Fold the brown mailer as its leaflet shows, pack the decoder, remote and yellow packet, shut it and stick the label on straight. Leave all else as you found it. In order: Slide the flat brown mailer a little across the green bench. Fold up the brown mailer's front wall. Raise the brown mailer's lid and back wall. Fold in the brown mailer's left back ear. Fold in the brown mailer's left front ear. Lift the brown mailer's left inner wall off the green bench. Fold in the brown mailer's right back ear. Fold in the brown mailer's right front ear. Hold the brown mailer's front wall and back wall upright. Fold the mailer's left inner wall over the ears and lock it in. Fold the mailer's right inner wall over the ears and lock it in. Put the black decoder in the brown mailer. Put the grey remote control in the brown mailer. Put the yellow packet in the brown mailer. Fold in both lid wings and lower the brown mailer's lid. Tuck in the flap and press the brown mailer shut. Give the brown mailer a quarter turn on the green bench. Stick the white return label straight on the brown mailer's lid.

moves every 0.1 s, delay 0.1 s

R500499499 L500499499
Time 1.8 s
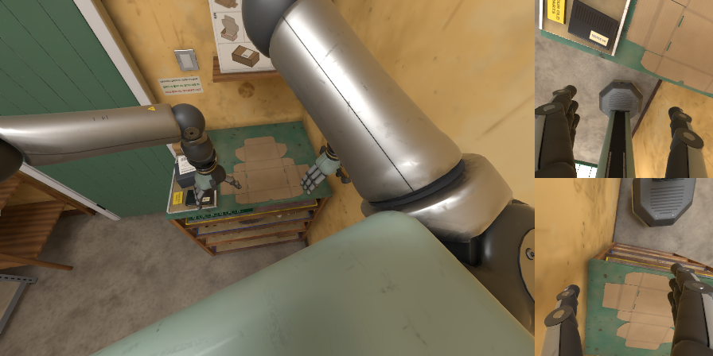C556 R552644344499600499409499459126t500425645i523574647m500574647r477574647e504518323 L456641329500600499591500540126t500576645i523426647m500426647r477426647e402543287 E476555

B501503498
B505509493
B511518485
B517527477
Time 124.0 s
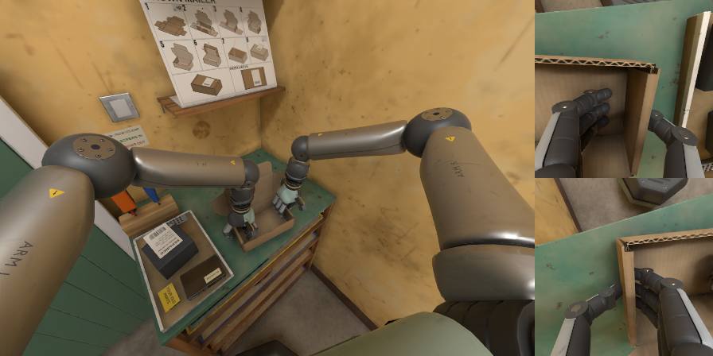C542 R517649367486599500413488451003t500491641i523512646m500512645r477513645e582544329 L473653341487599496413487453040t500530645i523475646m500472647r477472646e434543302 E484541

R499502499502500498500t500511495i500493497m500492497r500492497 Li500493502
R498503499502500497500t500508497i500495498m500493498r500493498
R498502498502500496500t500506498i500496498m500495498r500494498 Li500493501
R498503498502500496500t500505499i500497499r500496499 Li500492501
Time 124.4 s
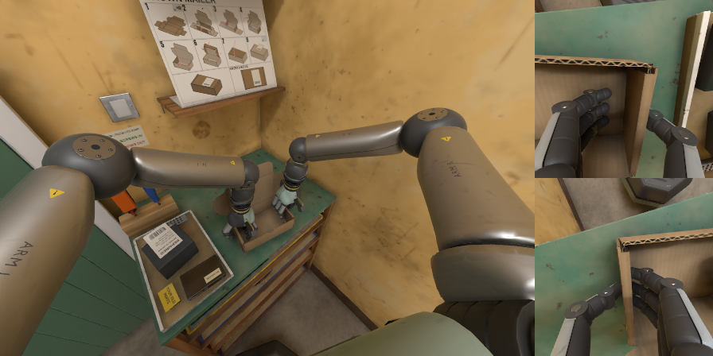C542 R517650367491600503413494451005t500490642i523512646m500512646r477512646e579544330 L473653341487599496413487453041t500530645i523474646m500472647r477472646e434543302 E484541

R499504498502501496500t500504499i500498499m500496499e488498503
R499506498502501497500t500504499m500497499r500497499
R499507498502500496500t500504499i500499500m500498500 Li500492502
Rr500498499
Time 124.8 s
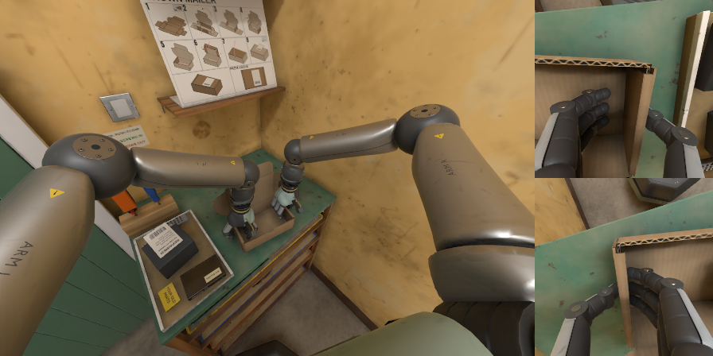C542 R517651367495600506412499452006t500489643i523512645m500512646r477512646e576543331 L473653341487599496413487453041t500530645i523473646m500471647r477472646e434543302 E484541

R500504498t500504498
R500503498t500505498i500498500m500497499r500497499
Li500492502m500501500
R500502498500500499500
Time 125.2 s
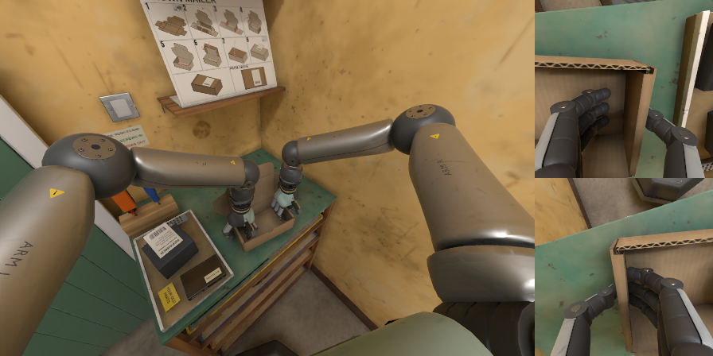C542 R517652367496600506412499452006t500489643i523512646m500512646r477513646e575543331 L473653341487599496413487453041t500530645i523473646m500471647r477472646e434543302 E484541

hold
hold
R498502499500499500500t500502499i500499500m500499500r500499500 Li500491502
R496503499t500501500i500499500m500500501r500499500
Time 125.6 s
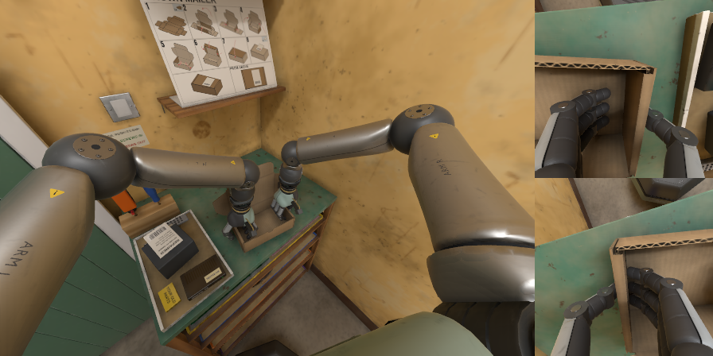C542 R517652367496600506413500451006t500489643i523512646m500512646r477513646e575543331 L473653341487599496413487453041t500530645i523473646m500471647r477472646e434543302 E484541

R496502499500499500500t500499500i500501500m500501500r500501500 Lm500502500
R497499499
R498488499t500500499i500502500m500502500r500502500
R499477498t500500499i500502500m500502500r500502500 Li500490502
